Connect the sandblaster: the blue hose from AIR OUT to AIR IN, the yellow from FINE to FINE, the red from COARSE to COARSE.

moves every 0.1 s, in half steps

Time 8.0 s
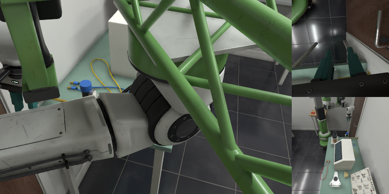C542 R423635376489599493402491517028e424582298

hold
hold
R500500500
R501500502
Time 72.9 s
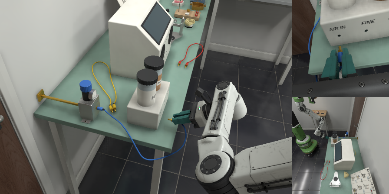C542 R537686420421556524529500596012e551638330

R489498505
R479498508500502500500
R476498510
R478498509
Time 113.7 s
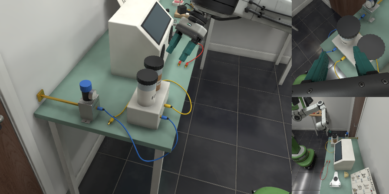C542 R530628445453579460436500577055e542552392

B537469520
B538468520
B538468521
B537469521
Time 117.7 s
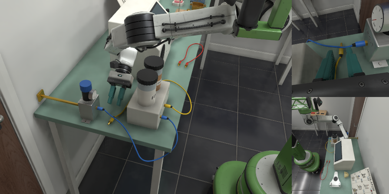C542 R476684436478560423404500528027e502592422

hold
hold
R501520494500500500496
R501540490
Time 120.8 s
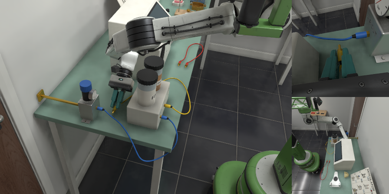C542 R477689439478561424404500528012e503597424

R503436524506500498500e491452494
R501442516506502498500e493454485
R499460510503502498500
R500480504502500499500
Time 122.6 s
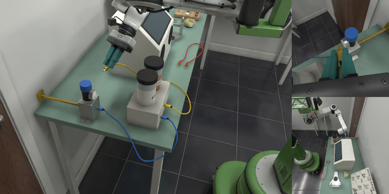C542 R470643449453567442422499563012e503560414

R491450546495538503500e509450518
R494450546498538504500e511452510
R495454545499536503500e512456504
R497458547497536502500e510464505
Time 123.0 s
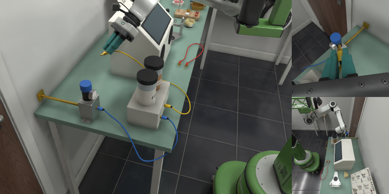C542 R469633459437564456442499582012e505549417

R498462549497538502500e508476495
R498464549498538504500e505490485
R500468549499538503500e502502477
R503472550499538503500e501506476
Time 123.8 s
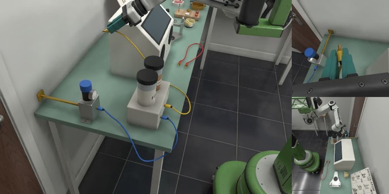C542 R470622481421561495494500600012e507549411

R511488552501538502500
R513490551500536500500e500508486
R509492541500530500500e497524481
R506494529500522500500e498520482
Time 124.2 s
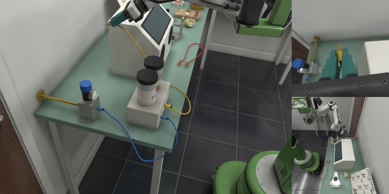C542 R472621491422561514518500598012e507550408

R505496516501512502500
hold
hold
hold
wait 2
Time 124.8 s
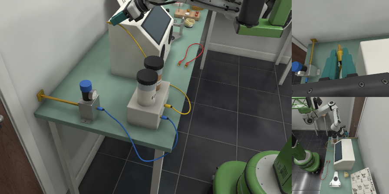C542 R473620492422560517521500598012e507551407

B498498502
B493494505
B487489507
B482485510
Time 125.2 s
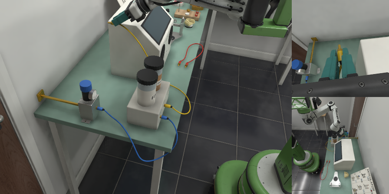C542 R475620491422560516520500598012e510551407

B478482513
B474478515
B470474518
B466471520
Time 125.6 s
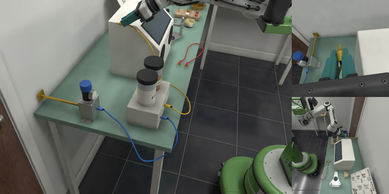C542 R484620490421560512515500599012e524551408

B463468522
B460466524
B458464525
B457463525
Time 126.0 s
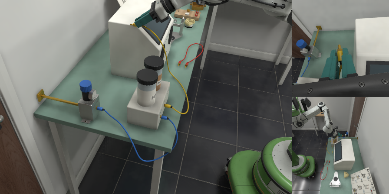C542 R499620489420560506508500600012e544551410

B456463526
B456462526
B457463526
B458464525
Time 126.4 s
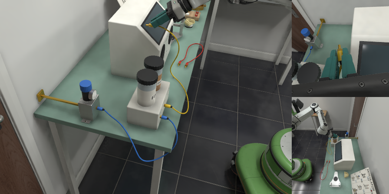C542 R515620490420560500500500600012e566551414

B459465524
B462467523
B465470521
B468473519
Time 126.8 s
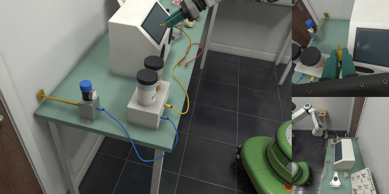C542 R528620491420560494492500600012e585551419

B472476516
B476480513
B481484511
B486488509
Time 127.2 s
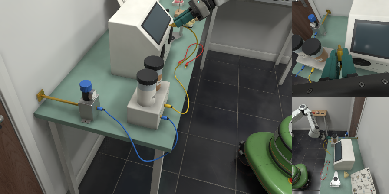C542 R537620493421560491488500599012e597551423

B491493505
B496497502
hold
hold
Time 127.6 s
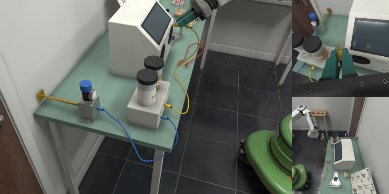C542 R539620493421560490487500599012e599551424

hold
R508516516500506500500
R517536534500512500500
R526556552500518500500
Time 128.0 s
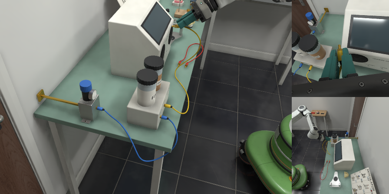C542 R540624496420560493491500600012e598554425

R531568563500522500500
R534574569500526500500
R535576570500526500500
R536576569500526500500
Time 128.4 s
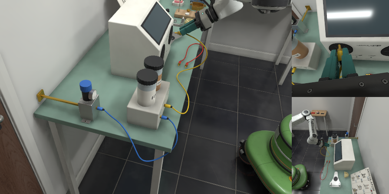C542 R547639510420560507509500600012e591565432

R535578568500524500500
R533580564500522500500
R531584561500518500500
R527588554500514500500
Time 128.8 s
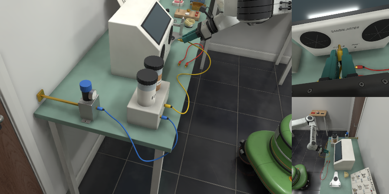C542 R554657524422560519525500597012e587580441

R523592547500508500500
R517590539500504500500
R511584533e499564543
R499570524e501548535
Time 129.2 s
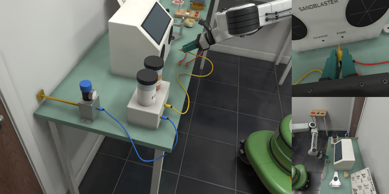C542 R557676533423560522528500596012e585595451

R483554518
R472540513
R470530512
R481516507
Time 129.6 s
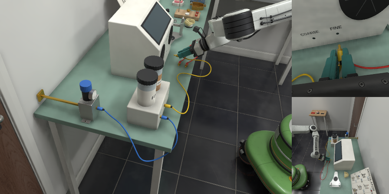C542 R552686536423560522528501596012e586601456

hold
hold
hold
R489498502502500499500
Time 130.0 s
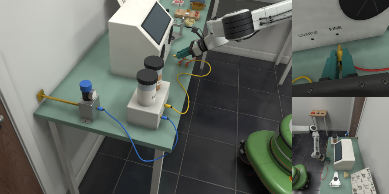C542 R551686537423560523528500596012e586602456

R477498505501500497500
R471498506
R473498505
R477500505
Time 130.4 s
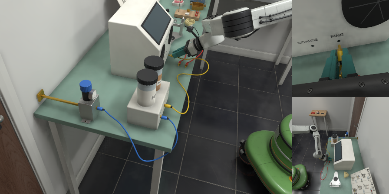C542 R545686538424561523528500596012e585600457

R483500506
R487500506
R490498504
R492498503
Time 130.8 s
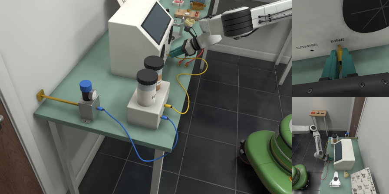C542 R543686539424561523528500596012e585600458

R492498503
hold
R496500500500500500500
hold
hold
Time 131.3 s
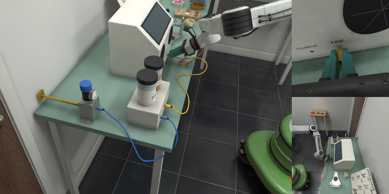C542 R542686539424561522528500596012e585600458

R489500502
R482498505
R480498506
R478498507
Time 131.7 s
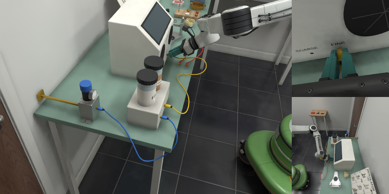C542 R541686539425562522528500596012e585599459

hold
hold
R491498501
R496498500
R500500500
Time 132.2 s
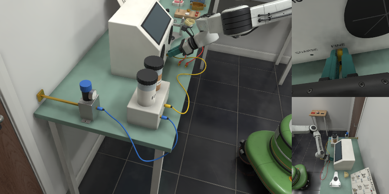C542 R540686539425562522528500596012e585599459

R503500498
hold
hold
R503498501500500500515
R503498501500500500511
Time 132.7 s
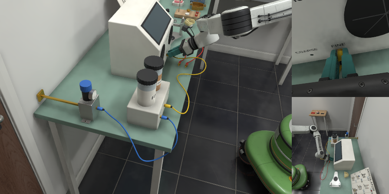C542 R540686539424561523528500596012e585600459

hold
hold
R501500497
hold
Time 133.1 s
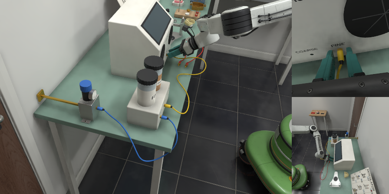C542 R541686539424561523528500596027e585600459

hold
hold
hold
hold
R512476497
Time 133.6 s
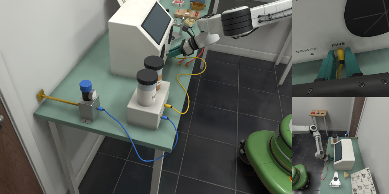C542 R541686539424561523528500596023e585600459

R526454493500498500504
R538442493500488500500
R539444494500476500500
R533460500500466500500e495502534
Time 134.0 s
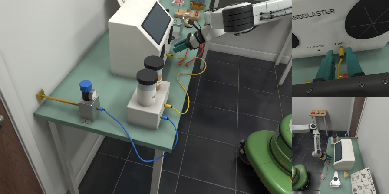C542 R547675538423561516520500598027e584595457

R525480503500462500500e497516552
R519492504500460500500
R518494503498460501500
R519494504498460501500
